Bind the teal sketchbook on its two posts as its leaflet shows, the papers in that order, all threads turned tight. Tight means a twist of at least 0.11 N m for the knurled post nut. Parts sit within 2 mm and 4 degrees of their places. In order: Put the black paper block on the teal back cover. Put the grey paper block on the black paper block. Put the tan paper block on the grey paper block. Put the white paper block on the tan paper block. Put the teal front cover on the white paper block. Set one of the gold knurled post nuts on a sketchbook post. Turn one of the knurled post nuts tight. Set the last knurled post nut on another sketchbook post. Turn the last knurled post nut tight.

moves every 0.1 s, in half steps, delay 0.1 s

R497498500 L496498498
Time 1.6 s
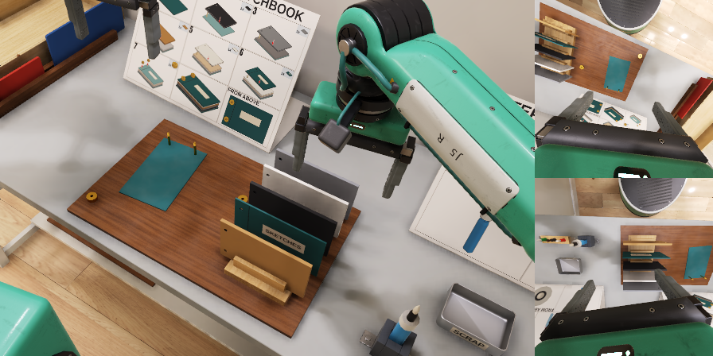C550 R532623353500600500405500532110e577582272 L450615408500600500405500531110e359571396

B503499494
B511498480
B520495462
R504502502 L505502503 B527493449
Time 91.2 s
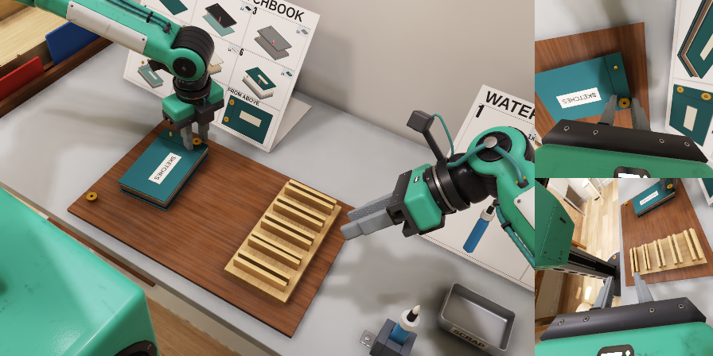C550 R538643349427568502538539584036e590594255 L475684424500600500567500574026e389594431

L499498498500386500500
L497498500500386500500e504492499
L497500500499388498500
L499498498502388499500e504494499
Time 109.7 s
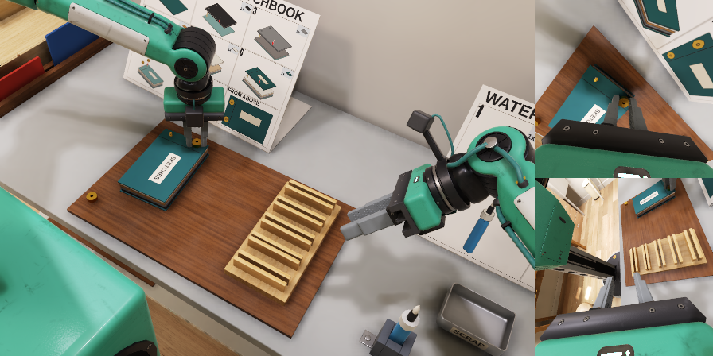C550 R538643349427568502538539584036e590594255 L475684425500600500600500510018e389596431

hold
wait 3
L499500498
L499502498500504500500
L499502498500524500500
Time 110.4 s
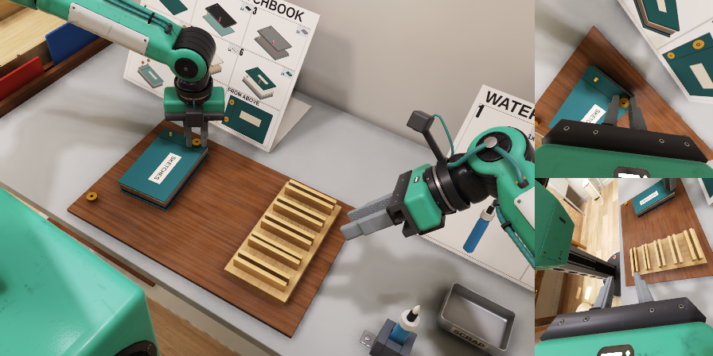C550 R538643349427568502538539584036e590594255 L475684425500600500600500510018e389596431

L497502500500542500500
L497502500500532500500
hold
hold
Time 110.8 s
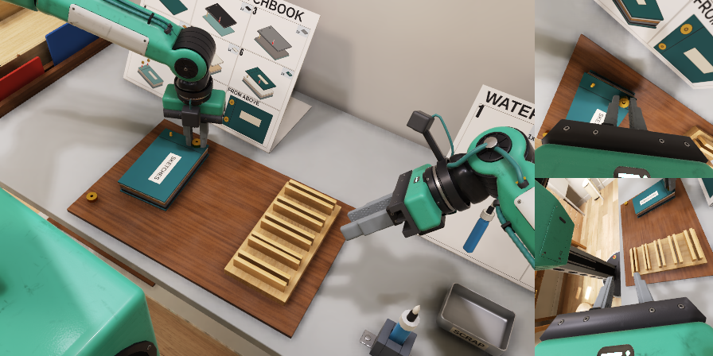C550 R538643349427568502538539584036e590594255 L475684425500600500600500490018e389597431

L497502500500518500500
L499502498500530500500e503500500
L499502498500524500500
hold
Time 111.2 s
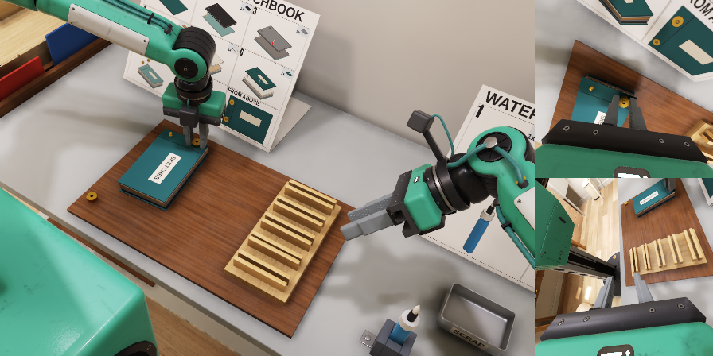C550 R538643349427568502538539584036e590594255 L475684425500600500597500478018e389597431

hold
L496502498500518500500
L496502498500530500500
L497502500500524500500
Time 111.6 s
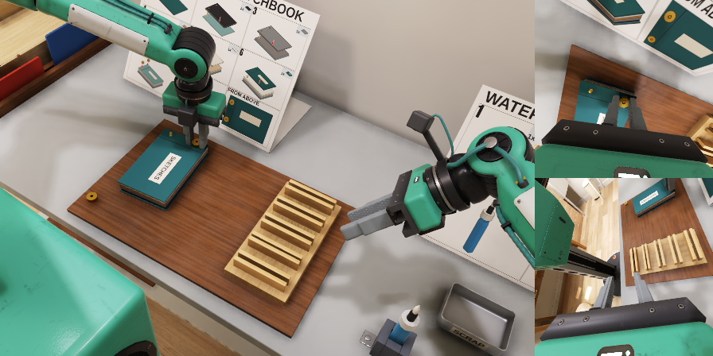C550 R538643349427568502538539584036e590594255 L475684425500600500595500469018e389597431

hold
hold
hold
L497502500500502500518
hold
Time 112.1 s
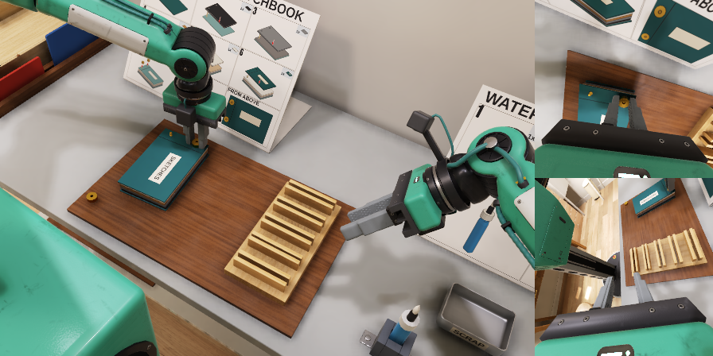C550 R538643349427568502538539584036e590594255 L475684425500600500593500462018e388597431

hold
hold
L497494497
L497486497
